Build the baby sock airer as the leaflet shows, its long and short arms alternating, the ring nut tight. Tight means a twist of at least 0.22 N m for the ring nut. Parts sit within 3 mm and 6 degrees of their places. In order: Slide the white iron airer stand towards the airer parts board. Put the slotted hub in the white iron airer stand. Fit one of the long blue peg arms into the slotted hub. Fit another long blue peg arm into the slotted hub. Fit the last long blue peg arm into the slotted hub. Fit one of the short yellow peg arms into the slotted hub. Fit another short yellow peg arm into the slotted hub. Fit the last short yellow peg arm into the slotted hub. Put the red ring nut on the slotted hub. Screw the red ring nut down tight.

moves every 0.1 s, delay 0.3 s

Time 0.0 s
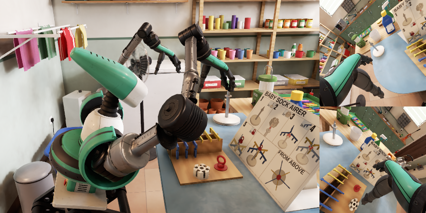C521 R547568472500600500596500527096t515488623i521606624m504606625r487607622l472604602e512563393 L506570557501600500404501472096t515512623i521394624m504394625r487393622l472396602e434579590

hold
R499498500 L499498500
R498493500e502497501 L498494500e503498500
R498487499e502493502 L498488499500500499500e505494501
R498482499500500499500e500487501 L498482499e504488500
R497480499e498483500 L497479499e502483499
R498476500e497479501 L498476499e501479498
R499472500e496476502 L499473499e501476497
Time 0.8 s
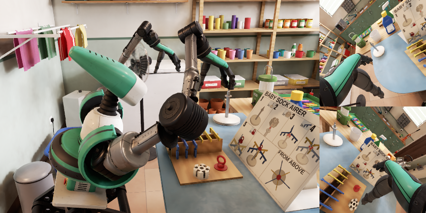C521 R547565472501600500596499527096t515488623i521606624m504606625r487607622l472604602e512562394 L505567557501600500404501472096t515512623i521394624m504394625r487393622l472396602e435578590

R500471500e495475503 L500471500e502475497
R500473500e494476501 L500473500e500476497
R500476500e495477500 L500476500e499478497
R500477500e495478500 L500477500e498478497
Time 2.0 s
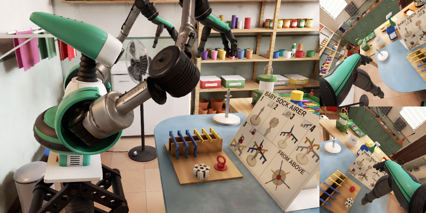C521 R546535472501600500596499527096t515488623i521606624m504606625r487607622l472604602e506534396 L504537556501600500404501472096t515512623i521394624m504394625r487393622l472396602e436551586

R500479500e496479500 L500479500e499480498
R500478500e496478500 L501478500e499480498
R501477500e496478501 L501477500e500479497
R501478500e496478501 L500478500e501480497
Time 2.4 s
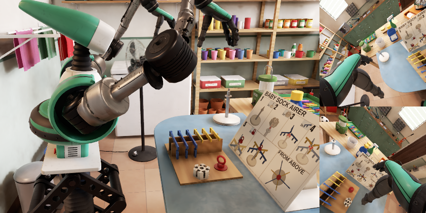C521 R546526472501600500596499527096t515488623i521606624m504606625r487607622l472604602e505525396 L505528556501600500404501472096t515512623i521394624m504394625r487393622l472396602e435542585

R501480501e497480501 L500480500e501482498
R501480501e497480501 L501480500e501482498
R500479500e497480501 L501479500e502481497
R500480500e498481501 L501480501e502483498
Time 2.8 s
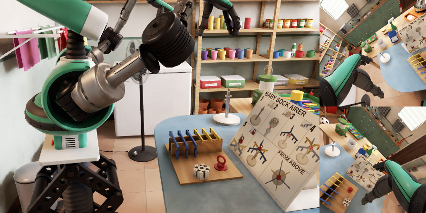C521 R546517472501600500596499527096t515488623i521606624m504606625r487607622l472604602e503516397 L505519556501600500404501472096t515512623i521394624m504394625r487393622l472396602e435534584

R501480500e499481501 L501480500e503483498
R501481500e499480500 L501481500e503483498
R501485500e499481498 L500484500e501485499
R500490500500500501500e500487499 L500490500e502491499
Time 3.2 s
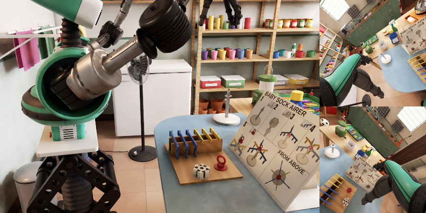C521 R547509472501600500596499527096t515488623i521606624m504606625r487607622l472604602e502508397 L505511557501600500404501472096t515512623i521394624m504394625r487393622l472396602e436526583

R500494500e501494500 L500494500e505497499
Le506501498
hold
R501499500 L501499500
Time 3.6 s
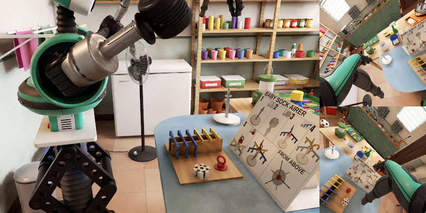C521 R547503472501600500596499527096t515488623i521606624m504606625r487607622l472604602e502501397 L505504557501600500404501471096t515512623i521394624m504394625r487393622l472396602e437520583

hold
hold
hold
R499499501501500500500 L499499500
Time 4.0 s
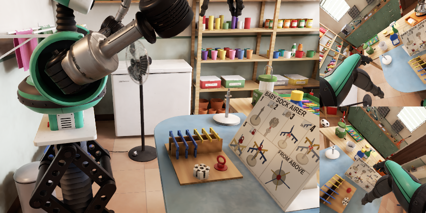C521 R547503472500600500596500527096t515488623i521606624m504606625r487607622l472604602e502501397 L506505557501600500404501471096t515512623i521394624m504394625r487393622l472396602e438521582

R498500503503501501500
R496502505504502503500
R495503507506503505500e499499498
R493504509508503507500e499498498
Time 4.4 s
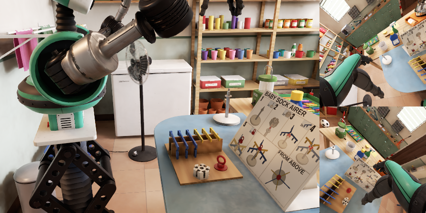C521 R547503473500600500596500527096t515488623i521606624m504606625r487607622l472604602e502501397 L506504557501600500404501472096t515512623i521394624m504394625r487393622l472396602e438521582

R491503511510504509500e499499497
R489504513512505511500e500501497
R488504515513507512500e499501497
R486504516514508515500e499501496
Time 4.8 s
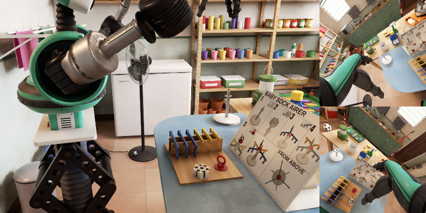C521 R545504476494599509597504524096t515488623i521606624m504606625r487607622l472604602e502501397 L506504557501600500404501472096t515512623i521394624m504394625r487393622l472396602e438521582

R484503517516509518500e499501495
R482501518517511520500e499501494
R481500518517513523500e500501496
R480497519517514526500e500501496
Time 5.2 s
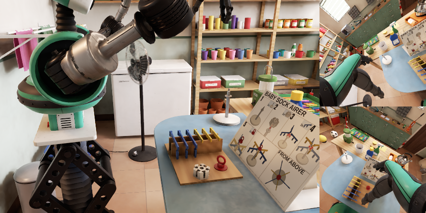C521 R540506482479594527597517517096t515488623i521606624m504606625r487607622l472604602e502501396 L506504557501600500404501472096t515512623i521394624m504394625r487393622l472396602e438521582

R480495519517516530500e499501495
R480494518516517533500e499502494
R481490517516519537500e499502494
R482487516514520540500e499502494
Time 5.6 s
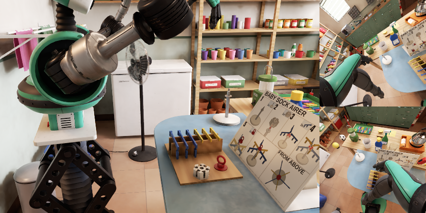C521 R531505491459574553590543508096t515488623i521606624m504606625r487607622l472604602e502501394 L506504557501600500404501472096t515512623i521394624m504394625r487393622l472396602e438521582

R484485514513521544500e499502493
R487482512511521548500e499502493
R491480510509522551500e499503493
R495480508507521554500e499503493
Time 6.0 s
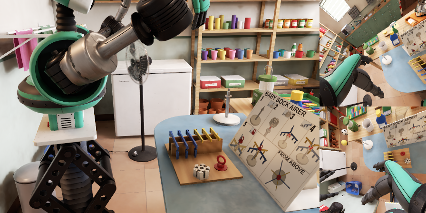C521 R523501500449535579559581502096t515488623i521606624m504606625r487607622l472604602e501502391 L506504557501600500404501472096t515512623i521394624m504394625r487393622l472396602e438521582

R499480506505521558500e499503492
R502479504503519562500e499503492
R506480501501517565500e499503493
R510481499499515567500e499504492
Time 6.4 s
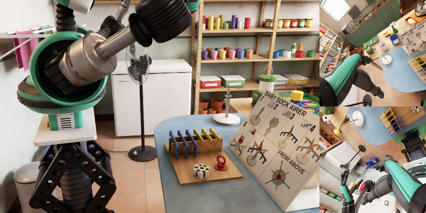C521 R519492505468492594493600506096t515488623i521606624m504606625r487607622l472604602e501503389 L506504557501600500404501472096t515512623i521394624m504394625r487393622l472396602e438521582

R514482497499513569500e499504492
R517483496499511572500e498503492
R521485495499509574500e498504492
R525485495501507576500e499504493
